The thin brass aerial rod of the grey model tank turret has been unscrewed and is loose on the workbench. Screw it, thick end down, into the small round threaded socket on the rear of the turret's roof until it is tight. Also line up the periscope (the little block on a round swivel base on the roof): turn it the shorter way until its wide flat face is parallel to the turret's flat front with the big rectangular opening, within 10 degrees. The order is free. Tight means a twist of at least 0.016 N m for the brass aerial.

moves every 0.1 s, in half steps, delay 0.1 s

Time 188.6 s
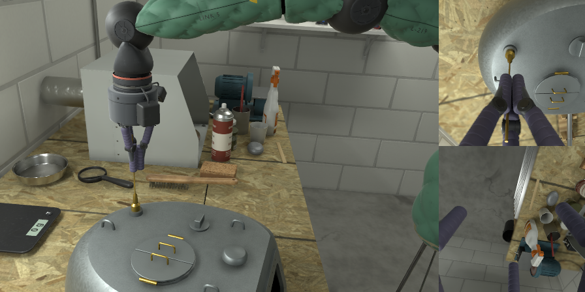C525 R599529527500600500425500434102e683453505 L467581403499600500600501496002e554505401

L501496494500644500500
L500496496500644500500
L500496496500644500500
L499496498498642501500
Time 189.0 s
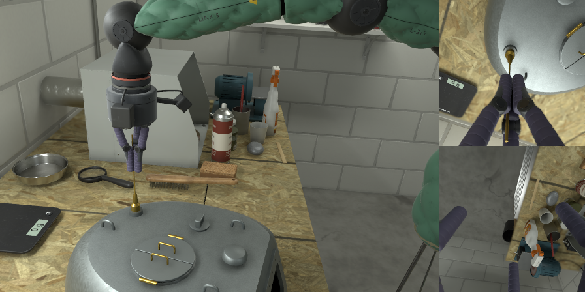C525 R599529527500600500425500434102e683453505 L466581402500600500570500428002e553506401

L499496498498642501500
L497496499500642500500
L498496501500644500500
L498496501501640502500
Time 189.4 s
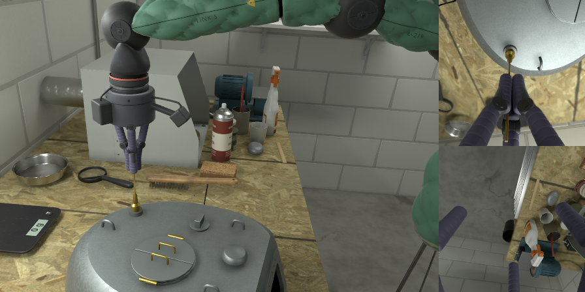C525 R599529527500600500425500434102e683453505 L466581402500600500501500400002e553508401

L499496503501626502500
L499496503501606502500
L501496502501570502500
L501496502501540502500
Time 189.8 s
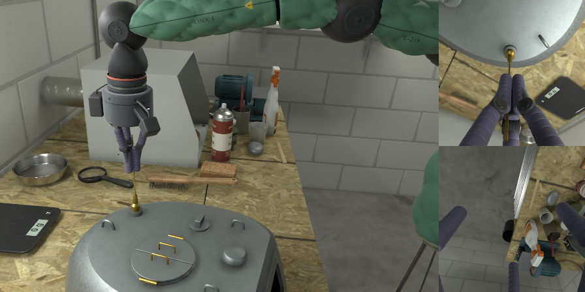C525 R599529527500600500425500434102e683453505 L465581402500600500439500420002e552509402

hold
hold
hold
hold
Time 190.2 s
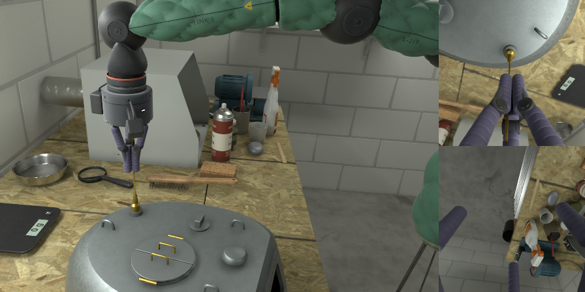C525 R599529527500600500425500434102e683453505 L465581402500600500430500428002e552509402

L503496501500498500523
hold
hold
hold
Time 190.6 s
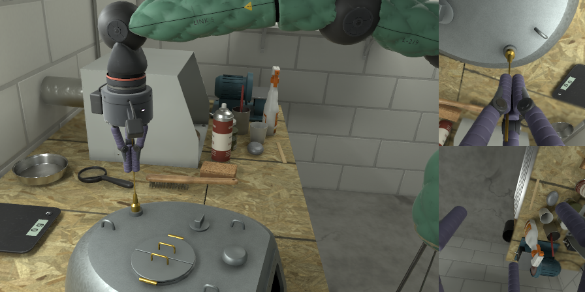C525 R599529527500600500425500434102e683453505 L465581402500600500430500428010e552509402

hold
hold
hold
hold
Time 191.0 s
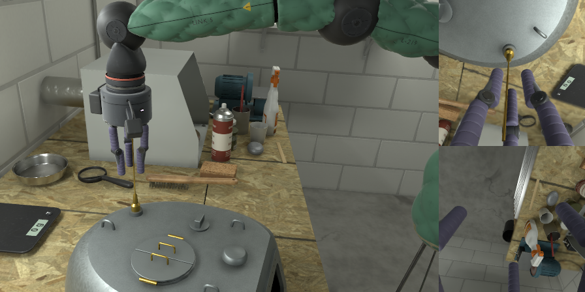C525 R599529527500600500425500434102e683453505 L465581402500600500431501428025e552509402

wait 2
L504496500500496500500
L506494499500474500500
L508494497500444500500
L509496499500410500500
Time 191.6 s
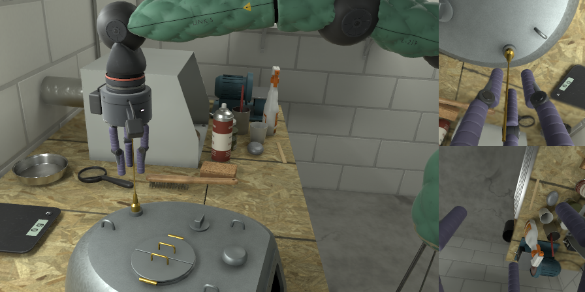C525 R599529527500600500425500434102e683453505 L465581402501600500436501424025e552509402

L511496498500382500500
L511496498498364501500
L511494498498356501500
L510496501498352501500
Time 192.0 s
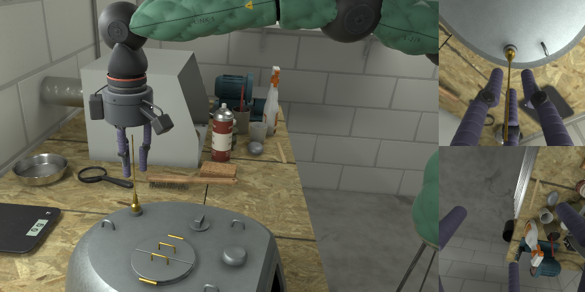C525 R599529527500600500425500434102e683453505 L465581402500600500491500400025e553507401

L511496503500352500500
L509496504500352500500
L509496504501352502500
L508494505501352502500
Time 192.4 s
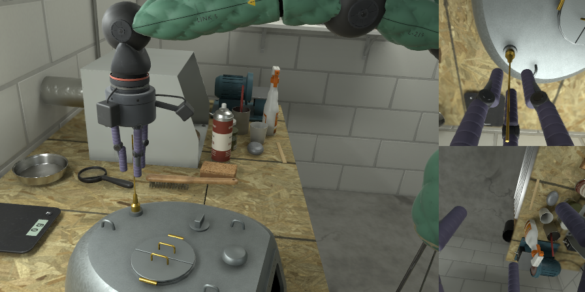C525 R599529527500600500425500434102e683453505 L466581402500600500565500424025e554506401

L508494505500354500500
L508496505500368500500
L505498504499390503500
L504498502500426514500
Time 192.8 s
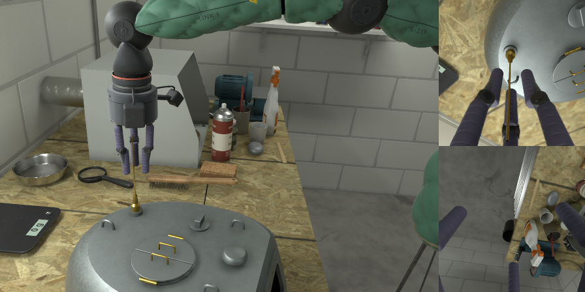C525 R599529527500600500425500434102e683453505 L467581403500600500599500489025e554505401

L506500501498460527500
L507500500497482540500
L509504499495494545500
L510510501494498551500
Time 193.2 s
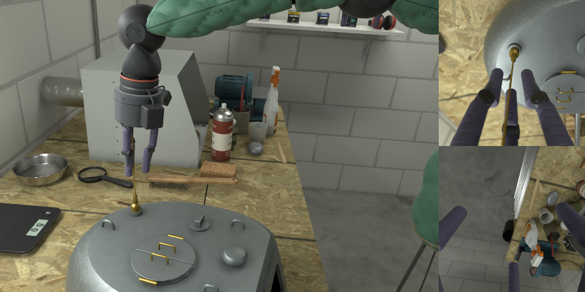C525 R599529527500600500425500434102e683453505 L467582403486599497598514513025e561493399

L510518501494500551500
L508532502494502546500
L507544503496502538500
L505554504498502527500
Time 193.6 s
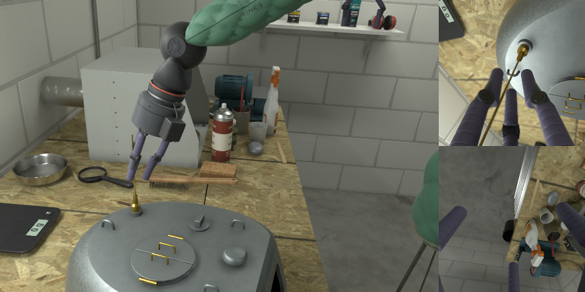C525 R599529527500600500425500434102e683453505 L467586402461592494591540513025e568487398

L505558504
L504552502
L503542501
L504530500
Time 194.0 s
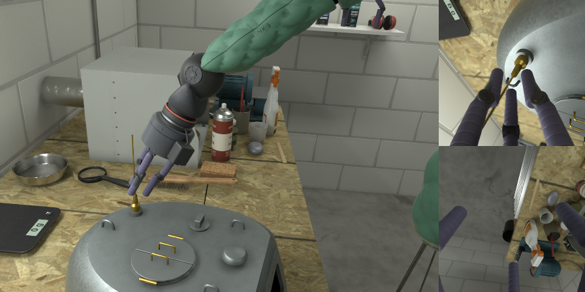C525 R599529527500600500425500434102e683453505 L468595403453588493587547512025e567491398

L504518500
L504508500
hold
hold
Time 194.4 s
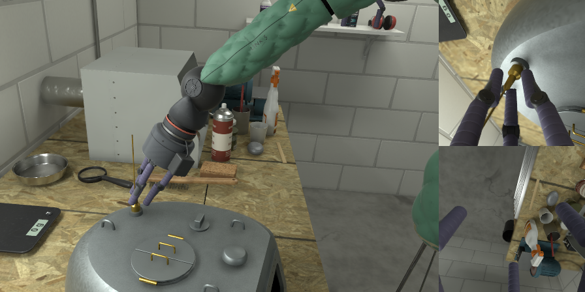C525 R599529527500600500425500434102e683453505 L468599403453588494587548512025e567492398

hold
L503496501500500500475
hold
hold
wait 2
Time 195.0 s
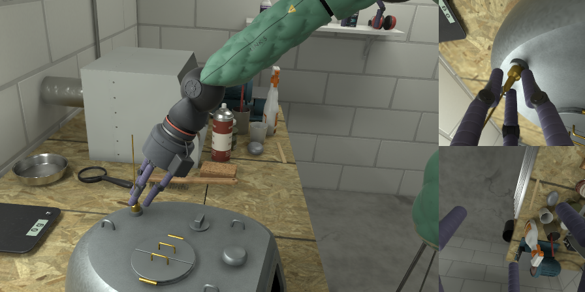C525 R599529527500600500425500434102e683453505 L468599403453588494587548512025e566493398

L504496500500502500500
L504496500500510500500
L504496500500518500500
L504496500500530500500
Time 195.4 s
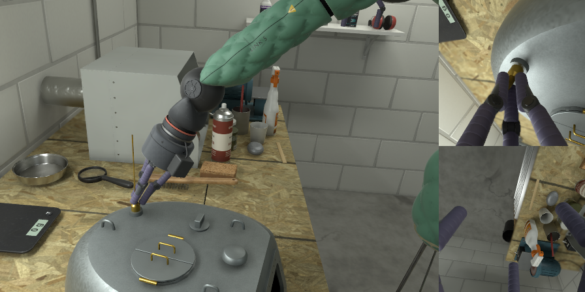C525 R599529527500600500425500434102e683453505 L467599403453588495587548510010e566492397

L506496499500540500500
L505496497500546500500
L505496497500548500500
L505496497498550501500
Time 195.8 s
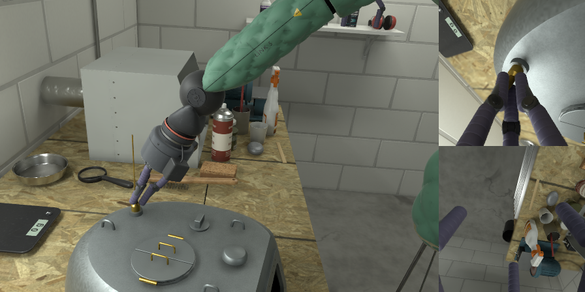C525 R598529527500600500425500434102e683453505 L467599402453588505588547492010e565490394

L505496497498550501500
L503496498498552501500
L503496498500552500500
L503496498500552500500
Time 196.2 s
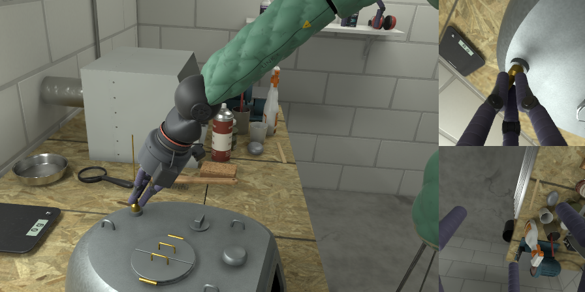C525 R599529527500600500425500434102e683453505 L467599402456588517582548469010e564492390

L503496498500550500500
L503496498498550501500
L503496498498550501500
L503496498498546501500
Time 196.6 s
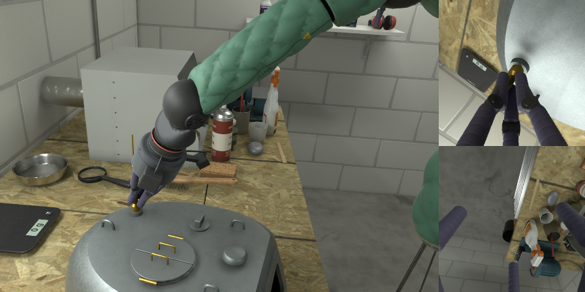C525 R599529527500600500425500434102e683453505 L467599402462588529571548448010e563495388

L503496498500538500500
L504496500500526500500
L504496500
hold
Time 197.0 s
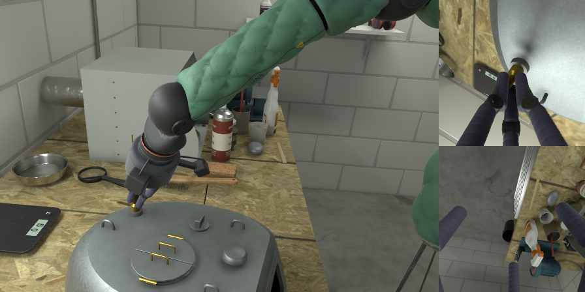C525 R598529527500600500425500434102e683453505 L467599401468588535559548435009e561499387

hold
hold
hold
hold
hold
L504496500500500500520
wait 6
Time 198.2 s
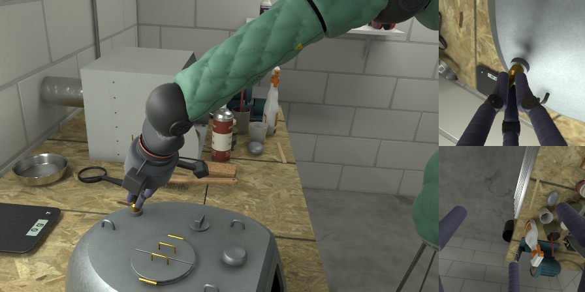C525 R599529527500600500425500434102e683453505 L467599401468588536558548434009e561499387

hold
L504496500
hold
hold
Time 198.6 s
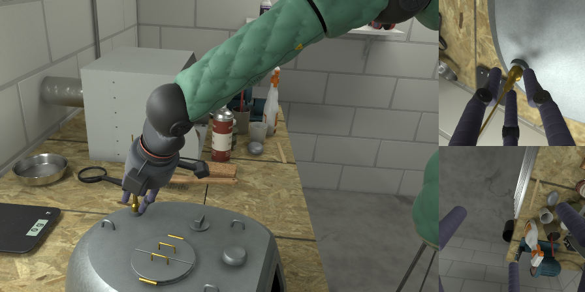C525 R599529527500600500425500434102e683453505 L467599401469588536558548434030e561499387

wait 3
L505492497
L514486491
L523476483
L539460471
L552448463
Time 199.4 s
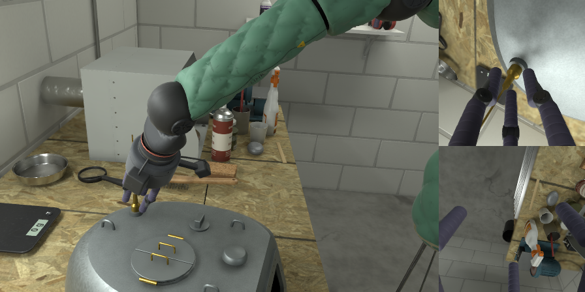C525 R598529527500600500425500434102e683453505 L469597400468588536558548434030e563496386

L567436460
L578432463
L585430470
L590430479
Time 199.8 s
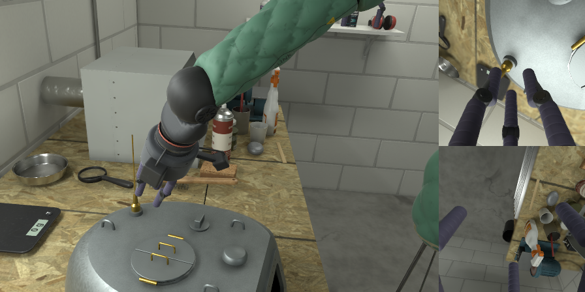C525 R599529527500600500425500434102e683453505 L478588394468588536558548434030e571484383

L591430483
L593432487
L589434487
L584438487
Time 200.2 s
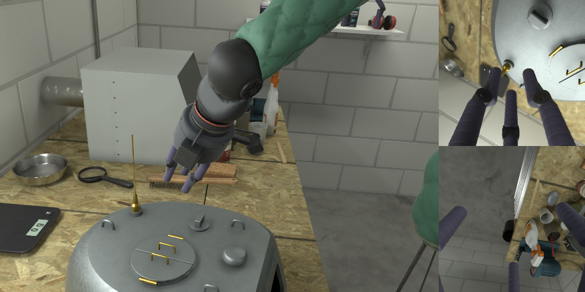C525 R599529527501600500425500434102e683453505 L492578391468588536558548434030e583472383

L569450490
L552462493
L531476497
hold
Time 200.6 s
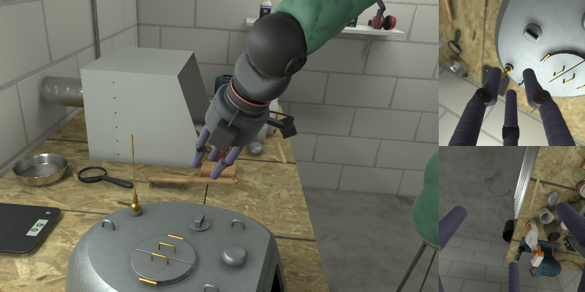C525 R599529527500600500425500434102e683453505 L502571390468588536558548434029e591465383

hold
hold
hold
hold
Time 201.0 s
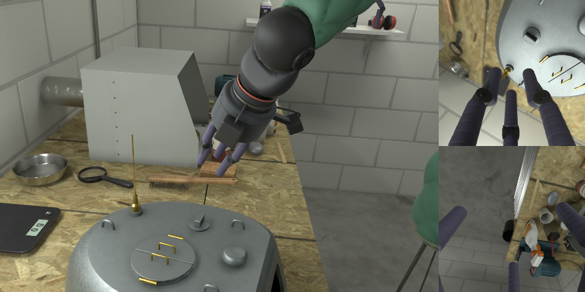C525 R598529527500600500425500434102e683453505 L503570390469588536558548434030e591465383

L504496500
hold
hold
hold
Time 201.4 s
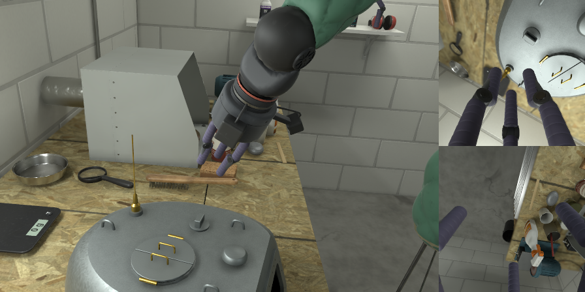C525 R599529527500600500425500434102e683453505 L503570390469588536558548434030e592465383

hold
hold
hold
hold
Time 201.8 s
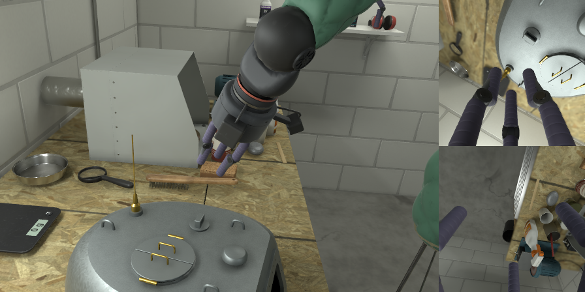C525 R599529527500600500425500434102e683453505 L503570390469588536558548434030e592465383

done
